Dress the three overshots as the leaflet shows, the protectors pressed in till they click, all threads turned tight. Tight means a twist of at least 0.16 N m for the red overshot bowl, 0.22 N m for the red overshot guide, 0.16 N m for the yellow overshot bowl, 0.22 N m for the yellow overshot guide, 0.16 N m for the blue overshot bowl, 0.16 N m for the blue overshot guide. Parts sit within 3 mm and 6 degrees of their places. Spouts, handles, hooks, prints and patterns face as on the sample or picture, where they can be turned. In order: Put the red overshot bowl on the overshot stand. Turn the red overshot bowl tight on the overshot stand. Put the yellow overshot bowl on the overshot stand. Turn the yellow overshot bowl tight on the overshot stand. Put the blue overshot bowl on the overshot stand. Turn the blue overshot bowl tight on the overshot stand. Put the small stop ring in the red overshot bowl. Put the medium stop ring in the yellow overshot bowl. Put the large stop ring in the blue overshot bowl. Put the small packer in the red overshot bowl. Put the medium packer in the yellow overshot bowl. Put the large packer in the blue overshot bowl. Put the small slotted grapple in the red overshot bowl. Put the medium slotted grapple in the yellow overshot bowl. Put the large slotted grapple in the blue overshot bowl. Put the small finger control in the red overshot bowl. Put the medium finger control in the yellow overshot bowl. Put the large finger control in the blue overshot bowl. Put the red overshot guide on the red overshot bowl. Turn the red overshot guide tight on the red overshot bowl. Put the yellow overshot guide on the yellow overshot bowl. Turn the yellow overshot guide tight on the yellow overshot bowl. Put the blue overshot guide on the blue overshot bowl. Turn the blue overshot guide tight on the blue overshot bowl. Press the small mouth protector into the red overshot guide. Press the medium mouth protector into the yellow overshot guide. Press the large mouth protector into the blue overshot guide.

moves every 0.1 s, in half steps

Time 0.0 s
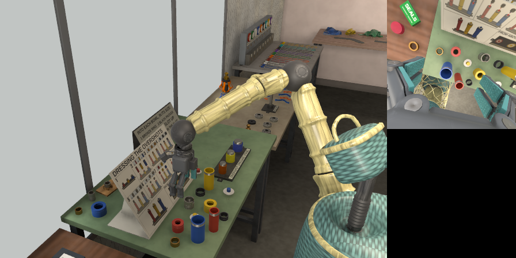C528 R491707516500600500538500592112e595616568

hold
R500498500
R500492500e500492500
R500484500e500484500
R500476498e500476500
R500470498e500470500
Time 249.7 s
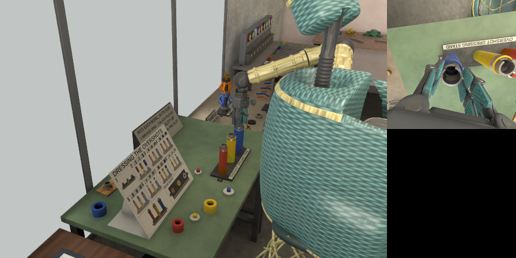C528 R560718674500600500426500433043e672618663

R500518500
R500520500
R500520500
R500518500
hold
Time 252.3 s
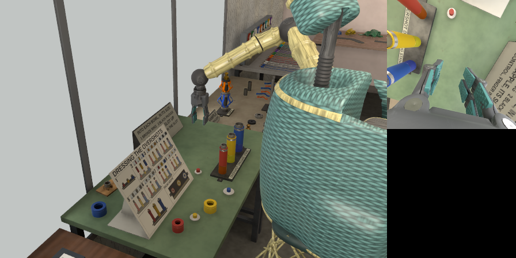C528 R504712666501600500409501541048e613596668

R396500465502576502500e388486480
R397502463502576502500e392488476
R397502461500576502500e392486470
R400504456500576502500e394490465
R401502452500576502500e397492461
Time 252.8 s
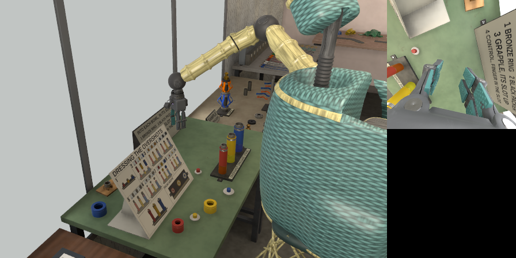C528 R477713655500600500458500591048e582593660

R402502447500576502500e398492456
R406502445502576502500e401494452
R408502442502576502500
R409504440500576502500
R410504436500576502500e409498440
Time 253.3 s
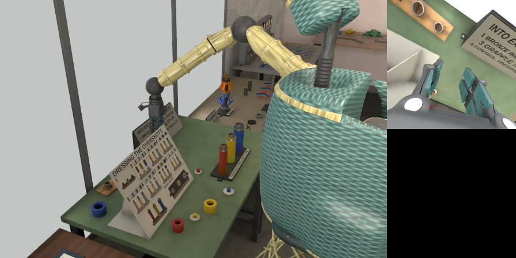C528 R451714640500600500527500596048e555591646

R416510433500574500500e411506438
R418520432500572500500e412514435
R422530431500568502500e416516433
R428540430500554502500e423528437
R432546430500540502500e427536439
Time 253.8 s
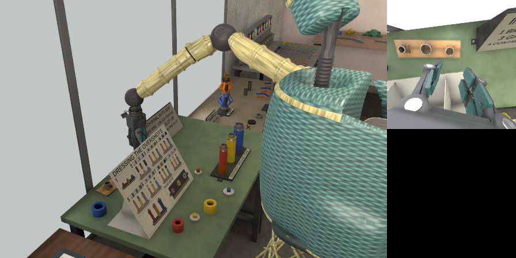C528 R430722621501600500576500565048e532596629

R434550431500524502500e432546442
R436550429500510502500e436552443
R437552426e442556444
R439550426e444558441
R443550423502500500500e450562440
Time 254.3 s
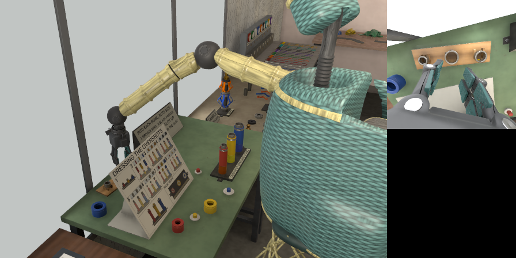C528 R413736601500600500581500558048e515610613

R444552421
R449548426
R455542433
R468530451
R482518469
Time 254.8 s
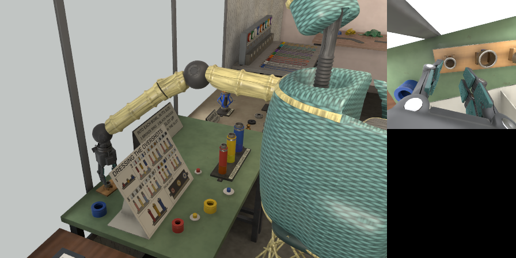C528 R402747584501600500581499558048e504625597

R491508487
hold
hold
hold
R495504507
R491508516
